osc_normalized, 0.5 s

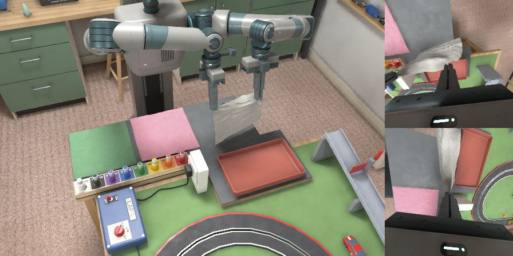R 549 101 231, 26 0 -97, 97 -1 26, 2. L 550 288 229, 25 -1 -97, 1 100 -1, 3. Camera 1376 -290 1130, -62 23 -75, 33 94 1

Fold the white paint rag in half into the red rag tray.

[-0.025, 0.022, 0.287, -0.008, -0.121, 0.003, 1.00, -0.026, 0.017, 0.283, -0.003, -0.133, -0.003, 1.00]
